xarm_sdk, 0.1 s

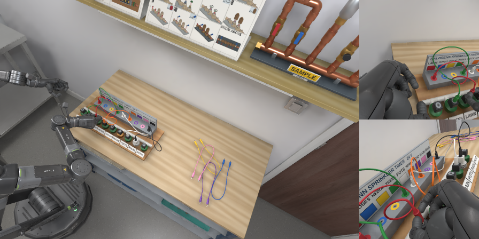R 542 -100 948, 76 27 -59, 39 -92 8, 1, tips 19 34 107, 18 56 108, 6 45 62, -10 43 56, -22 42 50. L 485 89 1044, 13 -69 -72, -98 -18 -1, 14, tips 17 -27 106, 17 -67 107, 6 -44 74, -10 -40 66, -21 -39 60. Base. Camera 226 -860 2035, 49 28 -83, 63 -77 10
right.set_servo_cartesian([542.1, -100.0, 948.3, 172.8, -53.2, 28.9])
right.set_gripper_position(12)
right.move_thumb(18.6, 34.2, 107.3)
right.move_index(18.5, 56.4, 107.6)
right.move_middle(6.2, 44.6, 62.4)
right.move_ring(-10.2, 42.7, 55.6)
right.move_little(-22.1, 42.1, 50.5)
left.set_servo_cartesian([485.4, 89.3, 1044.3, -179.6, -44.3, -80.2])
left.set_gripper_position(124)
left.move_thumb(17.0, -26.6, 106.1)
left.move_index(17.2, -67.3, 107.5)
left.move_middle(6.5, -43.8, 73.8)
left.move_ring(-10.2, -40.0, 66.1)
left.move_little(-21.5, -39.2, 59.6)
base.move(0.0, 0.0, 0.0)

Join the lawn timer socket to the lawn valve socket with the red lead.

right.set_servo_cartesian([541.0, -101.1, 939.8, 171.9, -56.4, 29.6])
right.set_gripper_position(4)
right.move_thumb(19.7, 56.7, 92.8)
right.move_index(22.5, 37.4, 94.1)
right.move_middle(6.1, 44.5, 63.0)
right.move_ring(-10.4, 43.0, 55.4)
right.move_little(-22.1, 42.1, 51.5)
left.set_servo_cartesian([485.6, 89.1, 1044.3, -179.6, -44.3, -80.2])
left.set_gripper_position(122)
left.move_thumb(17.3, -26.3, 106.4)
left.move_index(16.7, -67.1, 107.3)
left.move_middle(6.5, -43.9, 73.6)
left.move_ring(-10.2, -40.0, 65.8)
left.move_little(-21.1, -39.3, 59.2)
base.move(0.0, -0.2, 0.0)
